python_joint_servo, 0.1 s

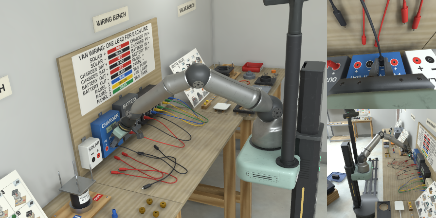R joints -48 53 -39 87 42 20 -6, 709 226 94, 57 -1 -82, 1 100 0, 14. Torso joints 489. Base. Camera -272 1567 951, 43 -81 -39, -90 -44 -8
arm.servo_j([-0.831, 0.924, -0.678, 1.515, 0.740, 0.345, -0.107])
arm.gripper.move(0.014)
torso.move(0.489)
base.move(0.000, 0.000, 0.000)

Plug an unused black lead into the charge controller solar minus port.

arm.servo_j([-0.810, 0.950, -0.677, 1.468, 0.740, 0.354, -0.102])
arm.gripper.move(0.000)
